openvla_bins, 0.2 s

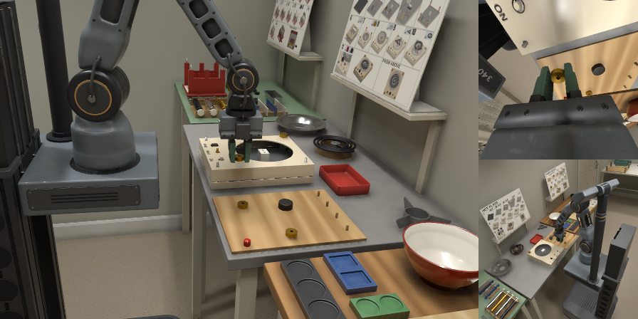R 0 -10 1017, -4 92 39, 99 -2 13, 22. Base. Camera 501, 5 -92 -40

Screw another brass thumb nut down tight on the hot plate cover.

118 125 135 132 54 96 0 128 128 128
